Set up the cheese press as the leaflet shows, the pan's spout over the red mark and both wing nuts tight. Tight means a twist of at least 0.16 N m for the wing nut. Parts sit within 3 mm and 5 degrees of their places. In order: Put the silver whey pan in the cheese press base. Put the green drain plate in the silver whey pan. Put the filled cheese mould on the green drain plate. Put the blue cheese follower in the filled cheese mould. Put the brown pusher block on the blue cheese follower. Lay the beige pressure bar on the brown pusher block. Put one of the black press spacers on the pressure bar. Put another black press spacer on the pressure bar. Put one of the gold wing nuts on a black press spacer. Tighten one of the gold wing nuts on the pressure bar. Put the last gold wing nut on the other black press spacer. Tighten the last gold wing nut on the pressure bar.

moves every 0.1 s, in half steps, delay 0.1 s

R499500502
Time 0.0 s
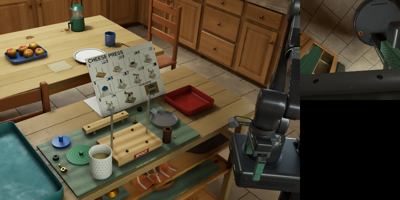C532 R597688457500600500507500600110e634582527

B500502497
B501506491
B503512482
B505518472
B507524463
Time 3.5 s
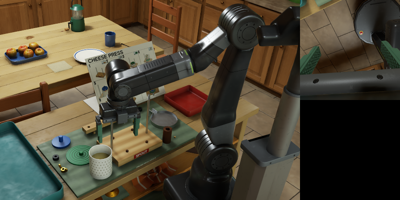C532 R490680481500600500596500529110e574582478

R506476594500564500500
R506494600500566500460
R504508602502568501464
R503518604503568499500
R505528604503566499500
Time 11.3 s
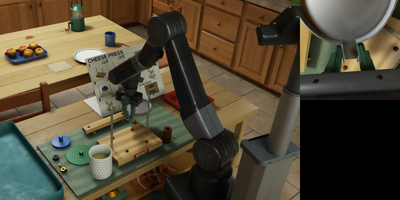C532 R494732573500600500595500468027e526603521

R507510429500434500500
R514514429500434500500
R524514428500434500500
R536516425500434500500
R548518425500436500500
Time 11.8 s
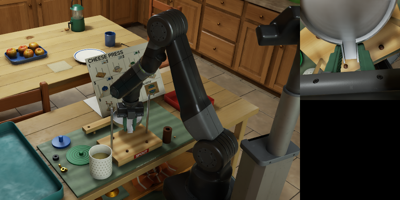C532 R499736553500600500595500530027e526599512

R559518426500440500500
R556512440500452500500
R545508457500468500500
R526504477
R509500492500496500500
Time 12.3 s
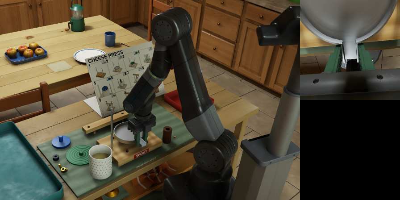C532 R511740539500600500578500563027e528596507

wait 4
R502498501
hold
hold
hold
R503512499
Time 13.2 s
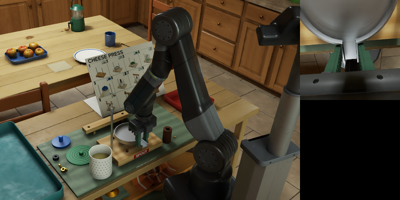C532 R511740539500600500577500563027e528596508

R501526498502502501500
R501528498
R501524498
R503520499
R503514499
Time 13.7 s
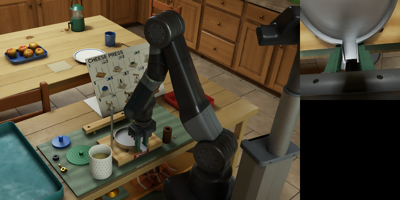C532 R510747539500600500578500563027e522601511

R502506501
hold
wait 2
R503500499500500500519
hold
hold
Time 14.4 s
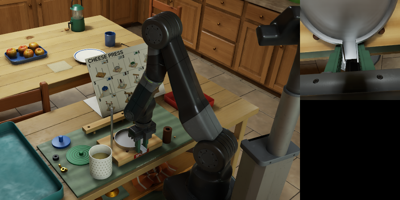C532 R511748539500600500578500563027e521601512

hold
hold
hold
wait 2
R501474498
R499448496500500500494
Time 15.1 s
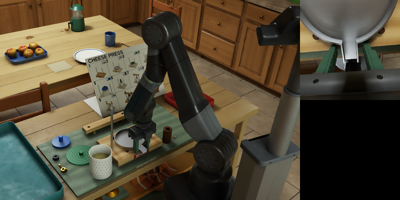C532 R511748539500600500578500563046e523600511

R489426482
R477418468
R459420456
R446428450
R434436448
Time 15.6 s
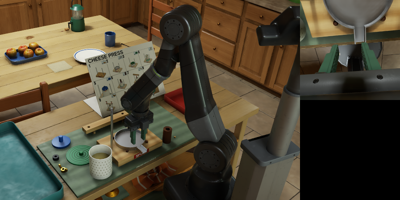C532 R504728532500600501578499563040e537589494

R427446452
R416458459
R407470469
R401488482
R400506498
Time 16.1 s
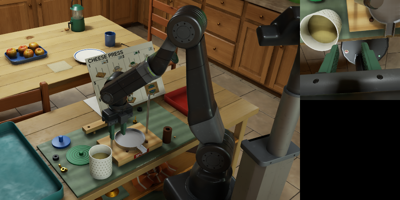C532 R481716521501600501578499563040e533590488

R407528515
R418548529
R431564539
R444572545
R452576548
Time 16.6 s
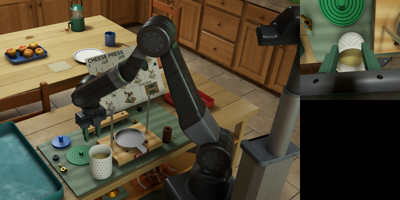C532 R458727527501600500578499563040e510603496

R456576547
R466562535
R475544526
R488522513
hold
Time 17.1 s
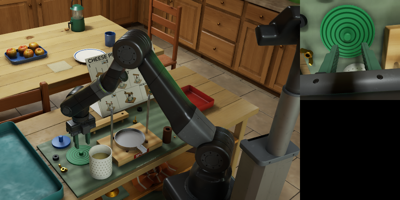C532 R448744537501600500578499563040e498616503

R503498499
hold
hold
hold
R501512498
R499528496
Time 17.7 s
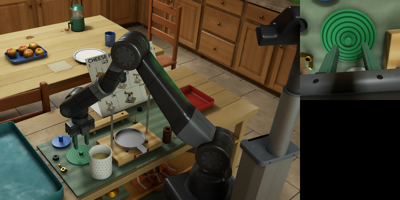C532 R447745537500600500578500563040e497617503

R497536495499500502500
R499534497
R503530499
R503522499
R503512499
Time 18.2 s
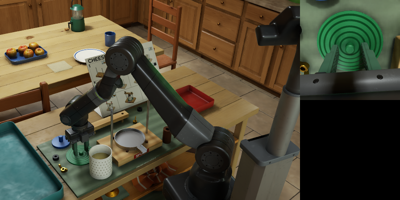C532 R447754537500600500578500563040e493622504

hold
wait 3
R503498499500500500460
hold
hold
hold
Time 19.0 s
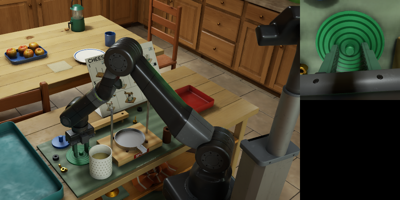C532 R447755537500600500578500563028e493622504

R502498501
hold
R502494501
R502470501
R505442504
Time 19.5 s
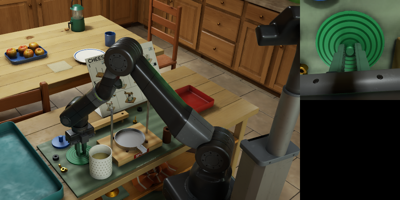C532 R447753537500600500578500563017e494621504

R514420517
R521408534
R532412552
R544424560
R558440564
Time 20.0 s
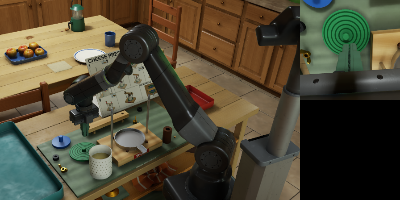C532 R453731547500600500578501563000e507609506

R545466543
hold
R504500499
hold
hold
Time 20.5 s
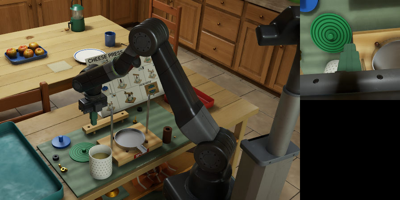C532 R459727553500600500578500563000e512606508

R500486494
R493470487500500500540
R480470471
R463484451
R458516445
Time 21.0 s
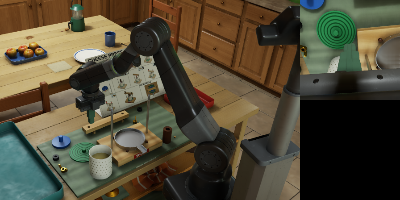C532 R454722547500600500578500563019e512605504

R466550456
R481574475
R495582490
R504570499
R505552504
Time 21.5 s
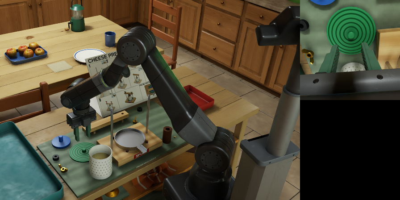C532 R449740541500600500578500563040e501614504

R505530504
hold
hold
R503498499
hold
R503502499
